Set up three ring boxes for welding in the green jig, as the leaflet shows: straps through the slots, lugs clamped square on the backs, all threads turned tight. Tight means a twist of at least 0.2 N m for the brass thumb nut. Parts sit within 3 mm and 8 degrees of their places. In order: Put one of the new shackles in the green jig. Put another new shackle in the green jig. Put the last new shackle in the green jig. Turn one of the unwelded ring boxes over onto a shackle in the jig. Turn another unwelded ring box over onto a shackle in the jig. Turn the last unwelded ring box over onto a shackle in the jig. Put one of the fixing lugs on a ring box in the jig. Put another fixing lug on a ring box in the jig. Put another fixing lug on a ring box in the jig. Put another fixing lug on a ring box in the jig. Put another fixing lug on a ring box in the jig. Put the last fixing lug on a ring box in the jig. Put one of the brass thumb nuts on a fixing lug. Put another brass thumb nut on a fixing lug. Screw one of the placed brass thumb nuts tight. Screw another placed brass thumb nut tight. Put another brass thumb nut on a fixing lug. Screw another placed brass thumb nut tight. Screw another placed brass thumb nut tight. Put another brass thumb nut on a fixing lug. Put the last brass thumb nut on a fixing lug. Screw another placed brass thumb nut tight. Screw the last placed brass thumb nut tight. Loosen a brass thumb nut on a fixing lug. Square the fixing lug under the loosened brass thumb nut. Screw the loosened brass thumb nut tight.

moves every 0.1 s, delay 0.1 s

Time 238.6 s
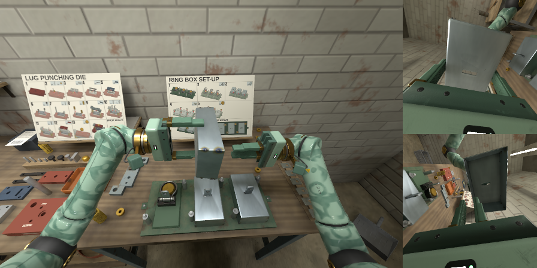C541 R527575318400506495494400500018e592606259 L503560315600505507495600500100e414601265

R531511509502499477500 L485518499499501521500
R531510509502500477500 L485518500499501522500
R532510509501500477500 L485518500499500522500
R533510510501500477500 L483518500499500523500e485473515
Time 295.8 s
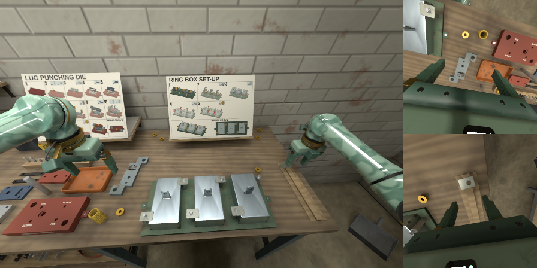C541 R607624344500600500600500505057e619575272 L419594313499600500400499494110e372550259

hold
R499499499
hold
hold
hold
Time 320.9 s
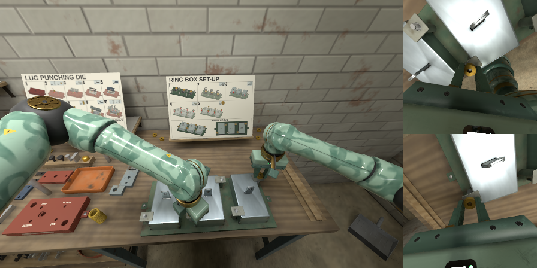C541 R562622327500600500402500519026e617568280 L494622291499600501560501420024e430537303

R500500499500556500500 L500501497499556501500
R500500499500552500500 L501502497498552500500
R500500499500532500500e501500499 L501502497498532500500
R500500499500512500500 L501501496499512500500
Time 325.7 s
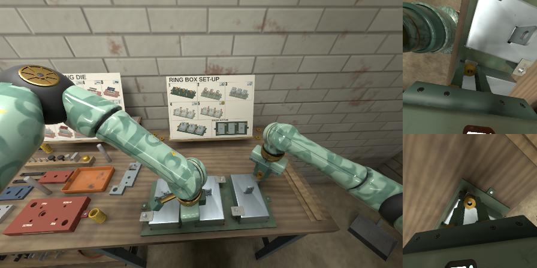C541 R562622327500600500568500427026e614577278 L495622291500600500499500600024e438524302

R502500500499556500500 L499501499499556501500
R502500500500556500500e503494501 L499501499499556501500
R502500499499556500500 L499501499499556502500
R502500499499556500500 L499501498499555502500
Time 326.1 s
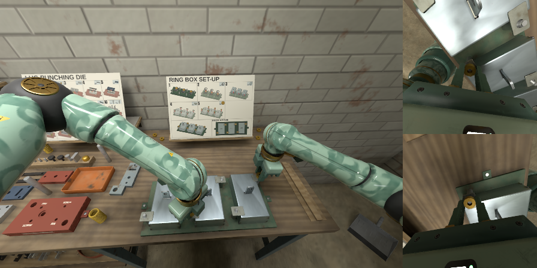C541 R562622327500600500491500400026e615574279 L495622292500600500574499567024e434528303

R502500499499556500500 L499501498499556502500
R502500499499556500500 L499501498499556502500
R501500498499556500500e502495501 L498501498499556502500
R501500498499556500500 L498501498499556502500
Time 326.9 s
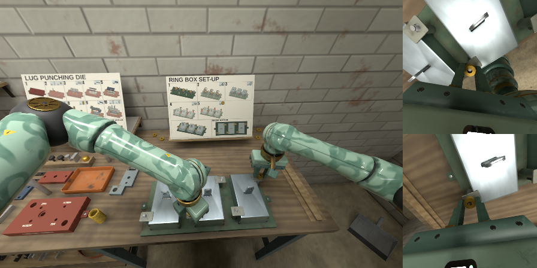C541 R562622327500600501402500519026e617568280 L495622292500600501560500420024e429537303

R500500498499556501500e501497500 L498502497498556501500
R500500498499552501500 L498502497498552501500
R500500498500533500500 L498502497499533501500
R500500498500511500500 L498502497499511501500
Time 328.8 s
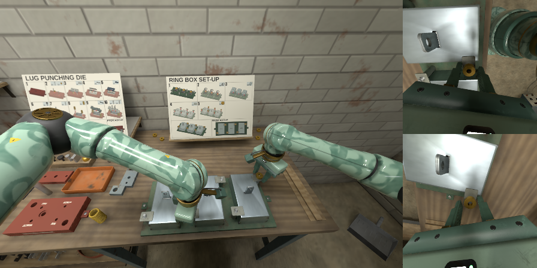C541 R562622327500600500444500583036e618566281 L495623292499600500486500401036e428542303

R500499500500445500500 L500500500501445500500
R500500500500445500500 L500499500501445500500
R500500499501444500500e498509497 L500499500501444500500
R500499500501444500500 L500499500502444500500
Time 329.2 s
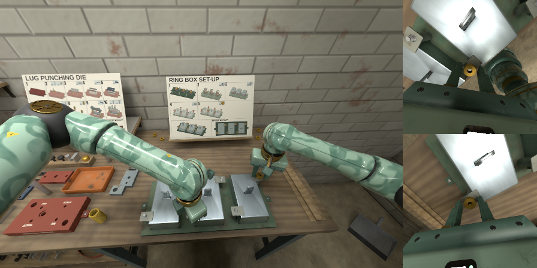C541 R562622327500600500401500517036e617568281 L494623292499600500562500421036e430538303

R500500499500445500500 L500500499502445500500
R500500500500444500500 L500499500501444499500
R500500500501444500500 L500500500501444499500
R500499500501445499500e497508498 L500499500501445500500
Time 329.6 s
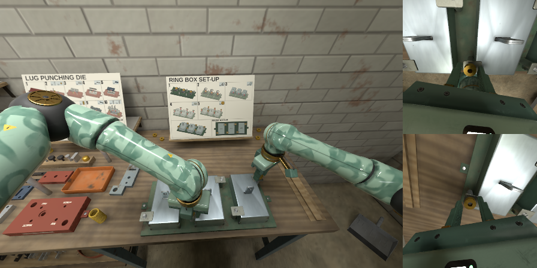C541 R562622327499600500422499437036e616571280 L494623292499600500600501494036e432533303

R500500499501445499500 L500499499501445500500
R500500499500444500500 L500499500501444499500
R500500499500445500500 L500500500501445499500
R500499500501445500500 L500500500501445500500
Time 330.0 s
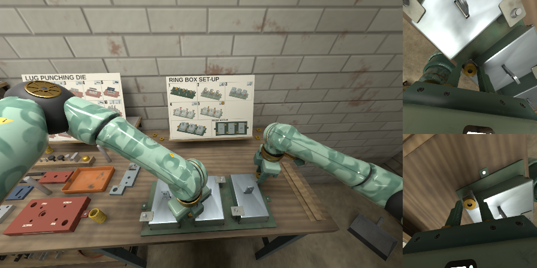C541 R562622327500600500495500400036e615574279 L494623292499600500571500570036e435529303

R500499500501445500500e496510497 L500499500500444500500
R500500500501444500500 L500499500501444499500
R500500500501444500500 L500499500501444499500
R500499500501445499500 L500499500501445499500
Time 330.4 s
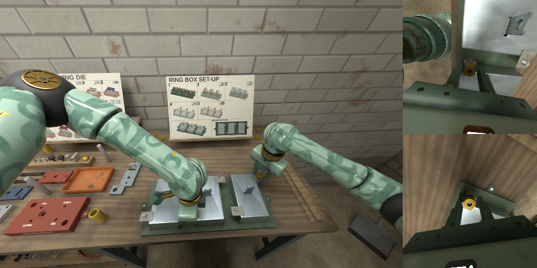C541 R562622327499600500570500429036e614577278 L494623292499600500495500600036e438524302

R500500499501445499500e495509498 L500499499501445499500
R500500499500445500500 L500500499501445499500
R500499499500445500500 L500500500500444499500
R499499500501445500500e493510497 L500499501500445499500
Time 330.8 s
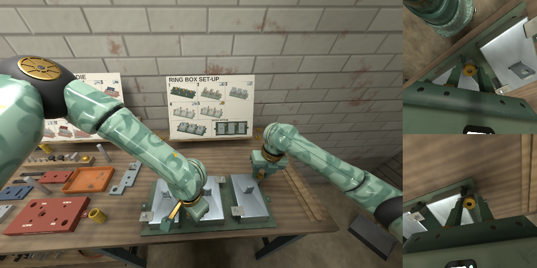C541 R562622327500600500600500504036e612580277 L494623291499600500423499564036e442519301

R499500500501444500500 L500499500501445499500
R500500499500445500500 L500499499501445500500
R500500499500448500464e493509497 L500499500501448499464
R500500500500467500500 L500499500500467499500
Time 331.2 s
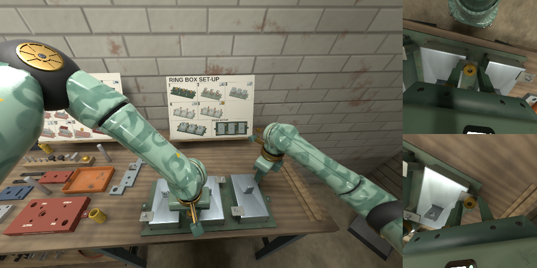C541 R562622327500600500564500577036e610584276 L494623292499600500401499486036e447514300

R500500500500491500500 L500499499500491500500
R500500500500521500500 L501500499500521500500
R500500500500544500500 L501500499499544500500
R500500500500554500500e506492503 L500500499499554501500
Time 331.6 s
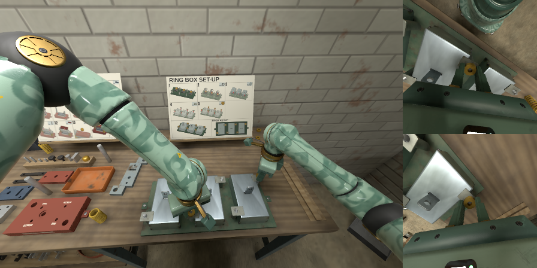C541 R562622327500600500551501586025e609585275 L494623292499600500405499470024e447513300

R500500500500556500500 L500500499499557501500
R500500500500556500500 L500500498499557501500
R500500500499556500500e504492503 L499500498499556502500
R501500500499556500500 L499500498499555502500
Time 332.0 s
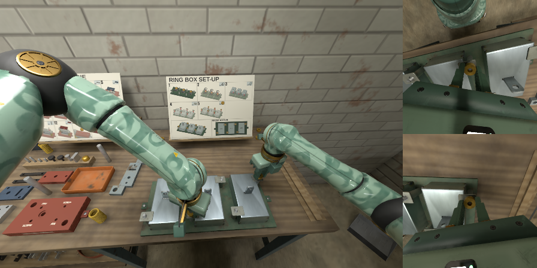C541 R562622327500600500598500522025e612581276 L495623292500600500413500550024e442518301

R501500500500556500500 L498500499499556502500
R501500500500556500500 L498501499499557502500
R501500500499556500500e503494502 L498501499499556502500
R501500500499556500500 L498501499499555502500
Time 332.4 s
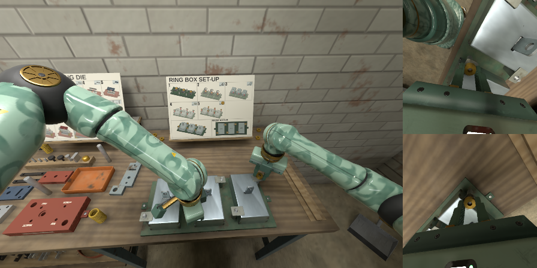C541 R562622327500600500581501442025e614577278 L495623292500600500479500598024e438524302

R501500500499556500500 L497501499499556502500
R501500499499556500500 L497501500499556501500
R501500499499557500500 L498501500499556501500
R501500499499555500500e502495501 L498501500499555502500
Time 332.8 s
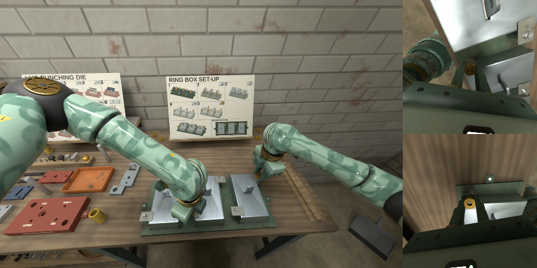C541 R562622327499600500511500401024e615574279 L495623291500600500558500581024e435528303

R501500499499556500500 L498501500499556502500
R501500499499556500500 L498501500499556502500
R501500499499556500500 L498501500499556501500
R501500499498556500500 L499501500499556501500
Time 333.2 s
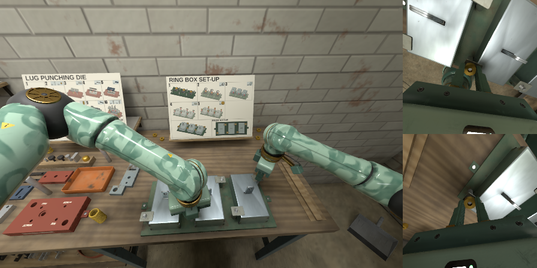C541 R562622327500600501434501425024e616571279 L495623291500600500599500512024e432533303

R501500499498556501500e501495501 L499501500499556502500
R501500499499556501500 L499501500499556502500
R501500499499556501500 L500501500499556501500
R500500499499556501500 L500502500499556501500
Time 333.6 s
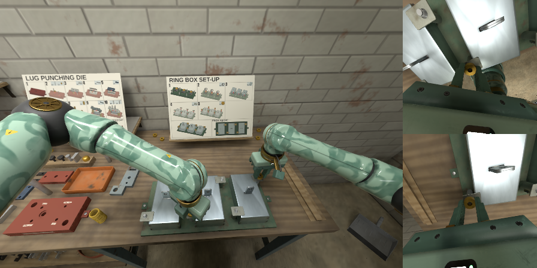C541 R562622327500600500400500499024e617569280 L495623292500600500575500434024e430537303

R500500499499556500500 L500502499499556501500
R500500499500556500500 L501502499499556501500
R500500499500551500500e502498500 L501502498499552501500
R500500499500532501500 L501502498499533500500
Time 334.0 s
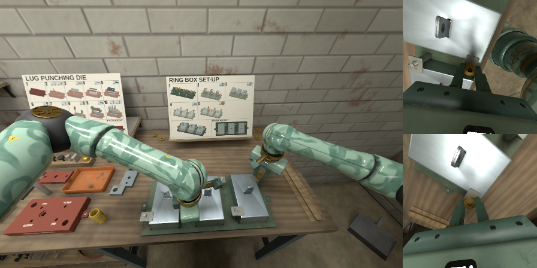C541 R562622327500600500433500574024e617566281 L494623292499600501501501400024e428542303

R500500499500512501500
hold
L501502497499500500500
L500500499500500500500
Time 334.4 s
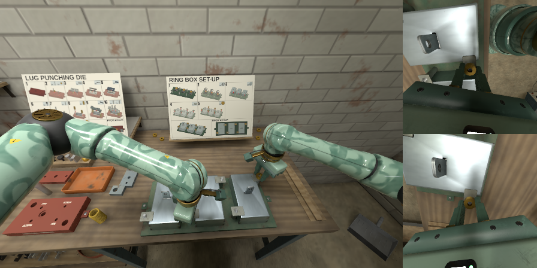C541 R562622327500600500457500590024e618566281 L494623292499600501472501404024e428543303

hold
hold
hold
L500500499500500500500
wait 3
R500500499500500500512 L500500499500500500512
L500501498
R500499500500497500500 L501501498499498500500
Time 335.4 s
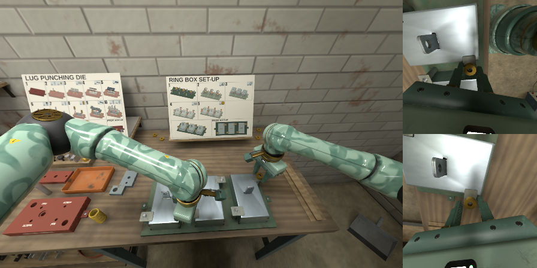C541 R562622327500600500457500590036e618566281 L494623292499600501472501404036e427543303

R500499500500479500500 L501501499499480500500
R500499500500459500500 L500500499500461500500
R500500499500449500500 L500499499501452500500
R500500499500447500500 L500499500501451500500
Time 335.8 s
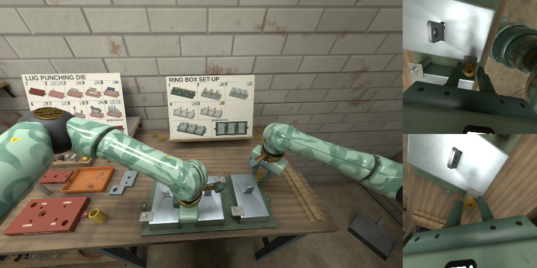C541 R562622327500600500424500565036e617566281 L494623291499600500510500401036e428542303

R500499500501446500500 L500500500501450499500
R500499500500447500500 L500500500501450500500
R500500500500447500500e498508498 L499499500501450500500
R500500499500446500500 L500499500501450500500
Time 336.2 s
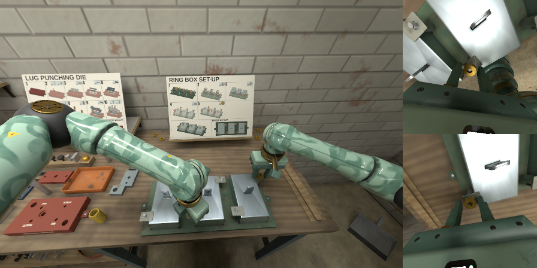C541 R562622327500600500400500491036e617568280 L495623292499600500575501434036e430538303

R500500499501446500500 L500500500501450500500
R499499500501447500500 L500499500501450500500
R499500500500447500500e496508498 L500499500501450499500
R500500500500447500500 L500500499501451499500
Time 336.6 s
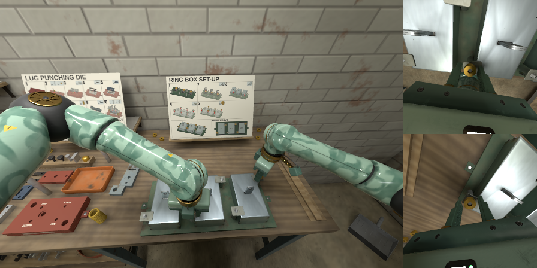C541 R562622327500600500438500422036e616571279 L494623292499600500600501503036e432534303

R500500499501446500500 L500499499501450500500
R500500499501446500500 L500499500501450500500
R500499500501447499500 L500499500501450500500
R500499500501447499500e496509498 L500500500501450499500
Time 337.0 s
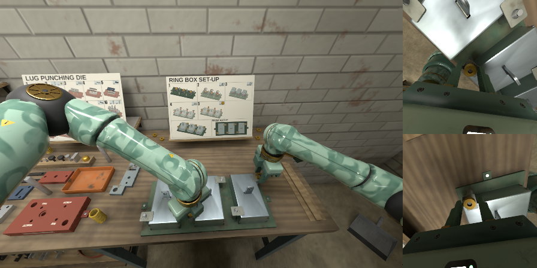C541 R562622327499600500513500401036e615574278 L494623292499600500571500570036e434530303

R500500499500446500500 L500500500501450499500
R500500499500447500500 L500499500500451500500
R500500500501447500500 L500499500500451500500
R500499500501447500500e496509497 L500499500501450499500
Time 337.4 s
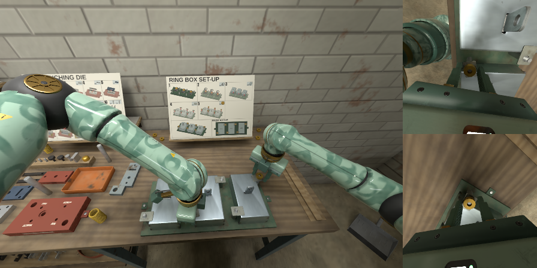C541 R562622327500600500581500441036e614577278 L494623292499600500504500600036e437526303

R500500499501447500500 L500500499501450499500
R500500499501447500500 L500500499501450500500
R500500500501447499500 L500499500500450499500
R500499500500447499500e493509498 L500499500501451499500
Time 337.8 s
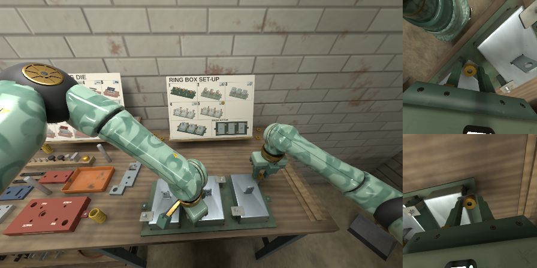C541 R562622327500600500599500517036e612580276 L495623291499600500434499575036e440522302

R499499500500447500500 L500499500501451499500
R500500499500446500500 L500499500501450499500
R500500499501447500500 L500499500500450499500
R500500500501450500464e493511497 L500500500500453499464
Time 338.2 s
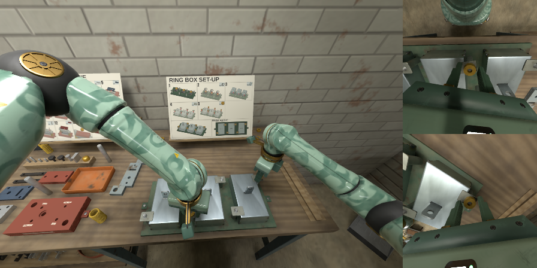C541 R562623327500600500556500583036e610584276 L494623292499600500401499510036e443518301

R500499500500469500500 L500500500500471500500
R500500500500488500500 L500499499500489500500
hold
hold
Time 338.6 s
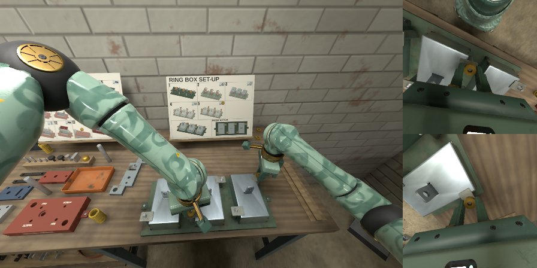C541 R562622327500600500521500598024e608587275 L494623292499600500403499474026e446515300

hold
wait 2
R500500499500523500500 L500500499500521500500
R500500499500546500500 L500500499500542501500
R500500500499555500500e506491503 L500500499499550501500
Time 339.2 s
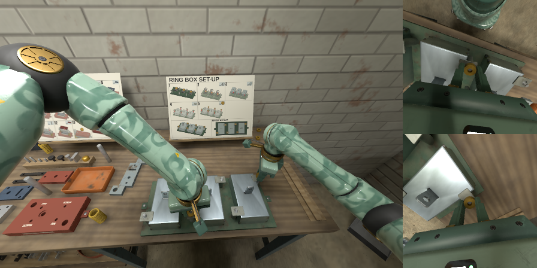C541 R562622327500600500543500590024e609586275 L494623292499600500400499495026e445516300

R500500500499555500500 L500500499499550501500
R500500500499555500500 L499500499499550501500
R500500500500555500500e505493502 L499500499499550502500
R500500500500555500500 L498500499499550502500
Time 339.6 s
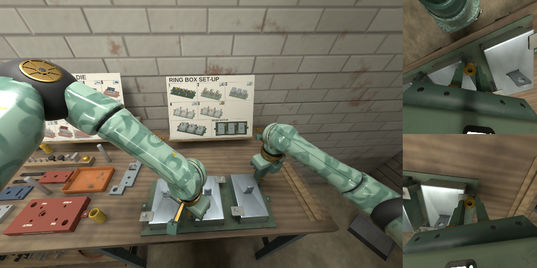C541 R562622327500600500596500529024e611581276 L495623292500600500424500564026e441521302

R500500500500555500500 L498500499499550501500
R500500500500556500500 L498500499500551501500
R501500500499555501500e504494501 L498501499500550501500
R501500500499555501500 L498501499499550502500
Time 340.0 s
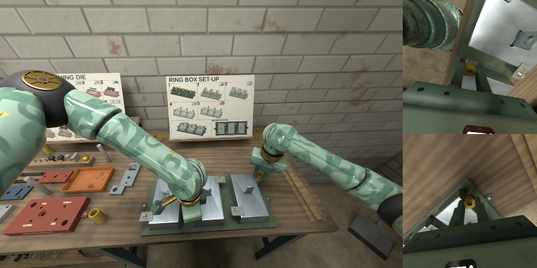C541 R562622327500600500586500450024e613578278 L495623292500600500488500599026e437525303

R501500500500556500500 L498501499499551502500
R501500500500555499500 L498501500499550501500
R501500500499555500500e502494501 L498501500499550501500
R501500500499555500500 L498501500499550501500
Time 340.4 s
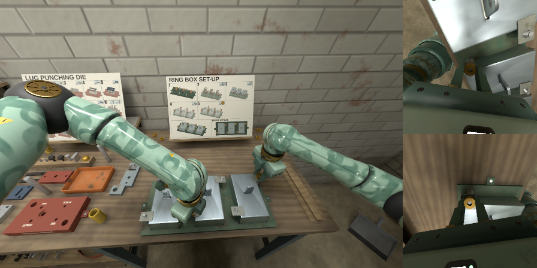C541 R562622327499600500521501402024e615575278 L495623291500600500559500581026e435529303

R501500499499555500500 L498501500499550502500
R501500499499556500500 L498501500499550502500
R501500499499555500500 L498501500499550501500
R501500499499554500500e501496502 L498501500499550501500
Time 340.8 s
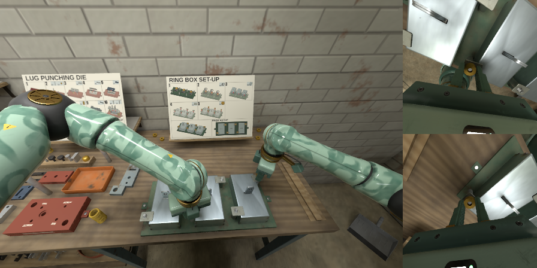C541 R562623327500600501442501418024e616572279 L495623291500600500598500519026e432533303

R501500499498555500500 L499501500500550501500
R501500498499555501500 L499501500500550501500
R501500498499552501500 L499501500499548502500
R500499499500486500500 L500499499500487500500
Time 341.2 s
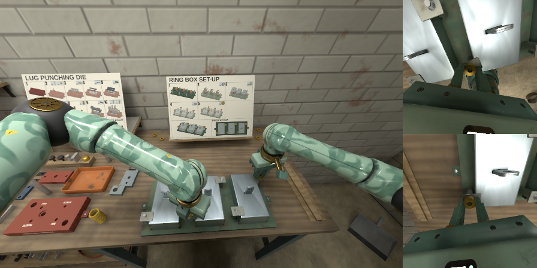C541 R562622327500600501401500487024e617569280 L495623291500600500585500447026e430537303

hold
hold
hold
hold
L500499499500507500500
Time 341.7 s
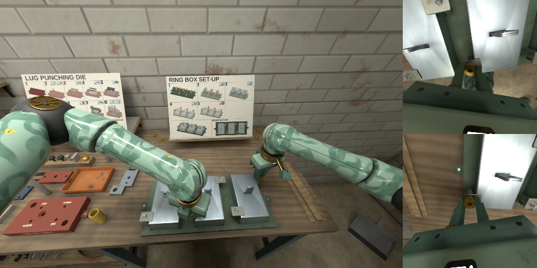C541 R562622327500600501406500466024e617569280 L495623291500600500594500466024e430536303

L500499499500512500500
L500499499500509500500
L500499499500504500500
hold
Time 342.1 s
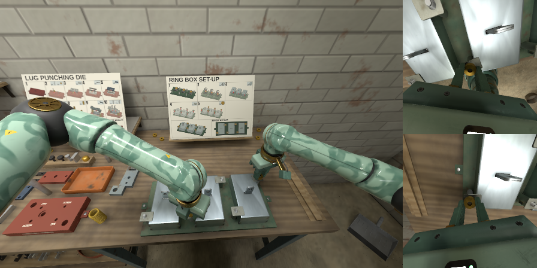C541 R562622327500600501406500466024e617569280 L495623291500600500590500456024e430537303

hold
hold
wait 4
L500499499500507500500
L500499499500512500500
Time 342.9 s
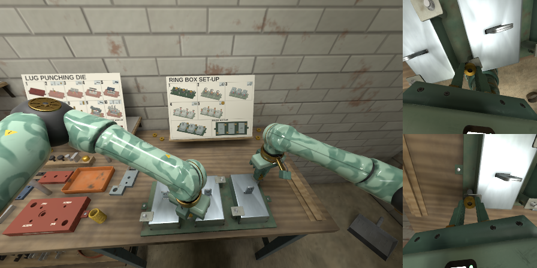C541 R562622327500600501406500466024e617569280 L495623291500600500589500454024e430537303

L500499499500509500500
hold
hold
L500499499500505500500
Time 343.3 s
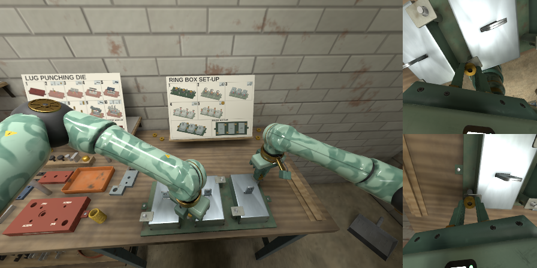C541 R562622327500600501406500466024e617569280 L494623291501600500584500445024e429538303

L500499499500508500500
L501499499500506500500
hold
hold
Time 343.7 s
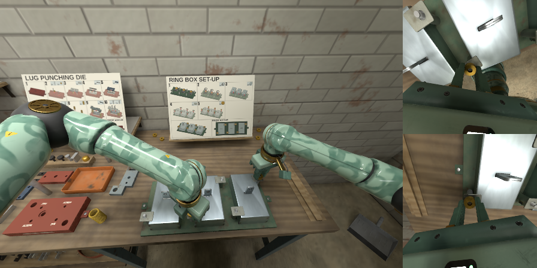C541 R562622327500600501406500466024e617569280 L495623291501600500580499439024e429538303

L501499499500505500500
L501499499500508500500
L501499499500506500500
hold
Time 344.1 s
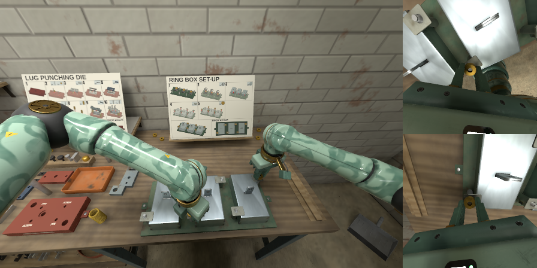C541 R562622327500600501406500466024e617569280 L495623291500600500576499435024e429538303

hold
R500500499500520500500
R500500499500540500500
R500500499500547500500
